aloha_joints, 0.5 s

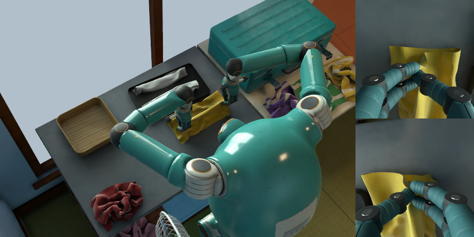R joints 71 59 -70 116 77 -82 -108, 398 -175 848, 1 1 -100, -100 2 -1, 0, tips 0 -9 146, 12 2 147, -12 3 147. L joints 80 42 -76 110 -104 84 83, 390 68 848, 1 0 -100, 100 -1 1, 0, tips 0 4 146, 12 -2 147, -12 -2 147. Torso joints 475. Base. Camera -393 620 2466, 43 -29 -85, -53 -85 2
[1.403, 0.741, -1.330, 1.916, -1.808, 1.466, 1.457, 0.00, 0.000, 0.004, 0.146, 0.012, -0.002, 0.147, -0.012, -0.002, 0.147, 1.248, 1.036, -1.221, 2.017, 1.337, -1.435, -1.880, 0.00, 0.000, -0.009, 0.146, 0.012, 0.002, 0.147, -0.012, 0.003, 0.147, 0.475, 0.000, 0.000, 0.000]

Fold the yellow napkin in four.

[1.358, 0.717, -1.366, 1.938, -1.875, 1.442, 1.503, 0.00, 0.000, -0.022, 0.129, 0.012, 0.018, 0.135, -0.012, 0.019, 0.135, 1.194, 1.036, -1.250, 2.038, 1.276, -1.396, -1.863, 0.00, 0.000, 0.019, 0.129, 0.012, -0.018, 0.135, -0.012, -0.018, 0.135, 0.475, 0.000, 0.000, 0.000]
